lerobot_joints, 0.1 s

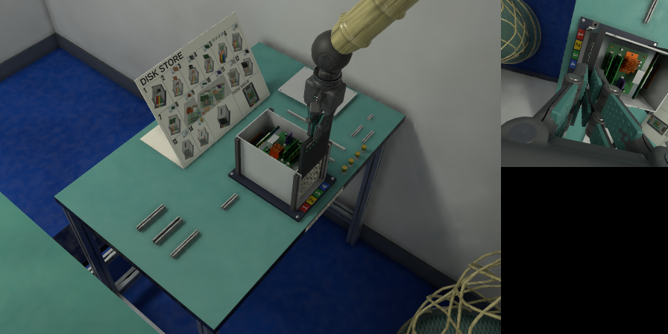R joints 154 -2 -7 122 12 -32 -72, 622 -266 277, 2 1 -100, 83 -56 1, 5. Torso joints 694. Base. Camera 699 627 1187, 6 -63 -77, -99 -10 0
{"j1.pos": 153.8, "j2.pos": -2.5, "j3.pos": -7.3, "j4.pos": 121.6, "j5.pos": 11.8, "j6.pos": -32.0, "j7.pos": -71.7, "grip.pos": 5, "t1.pos": 693.6, "forward.pos": 0.0, "left.pos": 0.0, "turn_left.pos": 0.0}

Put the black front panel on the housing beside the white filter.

{"j1.pos": 151.0, "j2.pos": -2.3, "j3.pos": -7.2, "j4.pos": 121.9, "j5.pos": 13.1, "j6.pos": -29.0, "j7.pos": -72.9, "grip.pos": 0, "t1.pos": 693.6, "forward.pos": 0.0, "left.pos": 0.0, "turn_left.pos": 0.0}
